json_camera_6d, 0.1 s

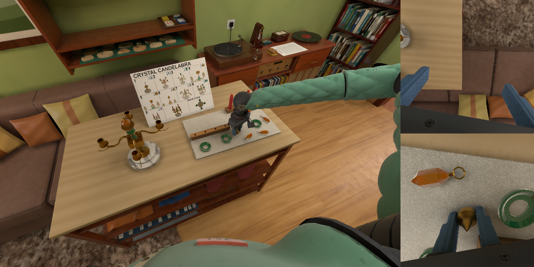R 198 -11 881, 4 63 78, -77 51 -38, 26. L -716 -113 319, 4 63 77, -99 15 -8, 110. Base. Head -9 50. Camera 707, -4 -63 -77
{"right": {"position": [0.198, -0.011, 0.881], "rotation": [0.636, 0.582, -0.506, -0.770, 0.513, -0.379], "gripper": 0.026}, "left": {"position": [-0.716, -0.113, 0.319], "rotation": [0.164, 0.760, -0.629, -0.986, 0.149, -0.077], "gripper": 0.110}, "base": [0.000, 0.000, 0.000], "head": [-0.163, 0.875]}

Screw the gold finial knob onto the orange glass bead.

{"right": {"position": [0.197, -0.017, 0.875], "rotation": [0.637, 0.582, -0.506, -0.770, 0.513, -0.379], "gripper": 0.000}, "left": {"position": [-0.719, -0.112, 0.317], "rotation": [0.167, 0.760, -0.628, -0.985, 0.152, -0.079], "gripper": 0.110}, "base": [0.000, 0.000, 0.000], "head": [-0.163, 0.875]}
